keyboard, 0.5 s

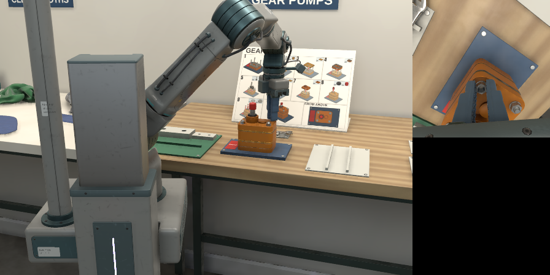R 201 390 1414, 0 100 -1, 35 -1 -94, 12. Camera 492, 0 31 95, 100 1 0

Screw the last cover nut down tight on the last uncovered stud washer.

> e62 x12
